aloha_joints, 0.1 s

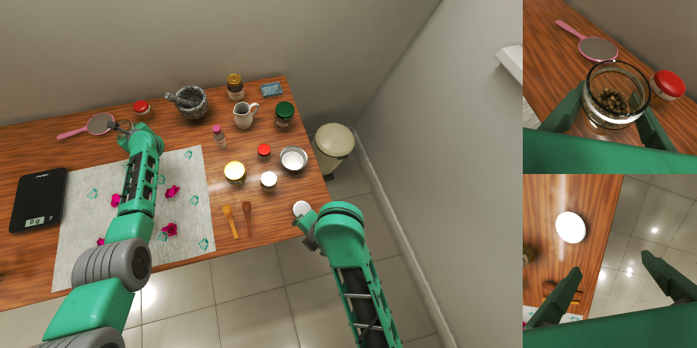R joints -16 -58 71 92 49 -132 113, 296 -147 98, 0 1 -100, -75 -66 -1, 104. L joints 11 41 -1 35 108 45 63, 716 515 44, 55 67 -50, 77 -64 0, 70. Torso joints 284. Base. Camera 256 -2 731, 36 -1 -93, -3 -100 0
[0.201, 0.714, -0.011, 0.617, 1.893, 0.791, 1.102, 0.67, -0.285, -1.016, 1.233, 1.610, 0.852, -2.300, 1.976, 1.00, 0.284, 0.000, 0.000, 0.000]

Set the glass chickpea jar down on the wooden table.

[0.201, 0.712, -0.012, 0.619, 1.890, 0.788, 1.109, 0.58, -0.285, -1.015, 1.233, 1.609, 0.852, -2.300, 1.976, 1.00, 0.284, 0.000, 0.000, 0.000]
